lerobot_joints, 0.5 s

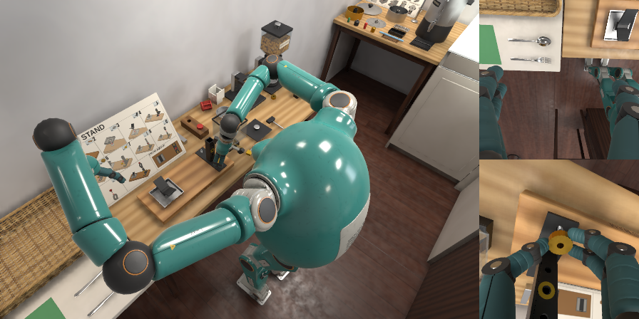R joints 96 34 -89 117 71 -73 -8, 356 17 77, 15 8 -98, -43 90 1, 20, tips 0 -19 145, 12 18 146, -12 18 146. L joints -31 109 67 93 -69 110 -75, 333 494 380, 0 -1 -100, 0 -100 1, 126, tips 0 75 145, 12 -74 147, -12 -74 147. Torso joints 469. Base. Camera -196 552 1059, 40 -48 -79, -73 -68 4
{"right_j1.pos": 96.3, "right_j2.pos": 33.7, "right_j3.pos": -89.3, "right_j4.pos": 116.7, "right_j5.pos": 71.2, "right_j6.pos": -73.2, "right_j7.pos": -8.4, "right_grip.pos": 16, "right_thumb_x.pos": 0.0, "right_thumb_y.pos": -19.1, "right_thumb_z.pos": 144.7, "right_index_x.pos": 11.5, "right_index_y.pos": 18.0, "right_index_z.pos": 145.9, "right_middle_x.pos": -11.5, "right_middle_y.pos": 17.6, "right_middle_z.pos": 146.1, "left_j1.pos": -30.9, "left_j2.pos": 108.6, "left_j3.pos": 66.5, "left_j4.pos": 93.3, "left_j5.pos": -69.0, "left_j6.pos": 110.4, "left_j7.pos": -74.5, "left_grip.pos": 100, "left_thumb_x.pos": 0.0, "left_thumb_y.pos": 75.1, "left_thumb_z.pos": 145.4, "left_index_x.pos": 11.5, "left_index_y.pos": -74.1, "left_index_z.pos": 146.5, "left_middle_x.pos": -11.5, "left_middle_y.pos": -74.1, "left_middle_z.pos": 146.5, "t1.pos": 468.9, "forward.pos": 0.0, "left.pos": 0.0, "turn_left.pos": 0.0}

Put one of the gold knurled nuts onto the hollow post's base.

{"right_j1.pos": 95.3, "right_j2.pos": 33.8, "right_j3.pos": -89.5, "right_j4.pos": 116.6, "right_j5.pos": 70.4, "right_j6.pos": -72.3, "right_j7.pos": -8.6, "right_grip.pos": 4, "right_thumb_x.pos": 0.0, "right_thumb_y.pos": -0.1, "right_thumb_z.pos": 136.7, "right_index_x.pos": 11.5, "right_index_y.pos": 3.9, "right_index_z.pos": 140.7, "right_middle_x.pos": -11.5, "right_middle_y.pos": 1.9, "right_middle_z.pos": 140.2, "left_j1.pos": -30.9, "left_j2.pos": 108.6, "left_j3.pos": 66.5, "left_j4.pos": 93.3, "left_j5.pos": -69.0, "left_j6.pos": 110.4, "left_j7.pos": -74.5, "left_grip.pos": 100, "left_thumb_x.pos": 0.0, "left_thumb_y.pos": 75.1, "left_thumb_z.pos": 145.4, "left_index_x.pos": 11.5, "left_index_y.pos": -74.1, "left_index_z.pos": 146.5, "left_middle_x.pos": -11.5, "left_middle_y.pos": -74.1, "left_middle_z.pos": 146.5, "t1.pos": 468.9, "forward.pos": 0.0, "left.pos": 0.1, "turn_left.pos": 0.0}
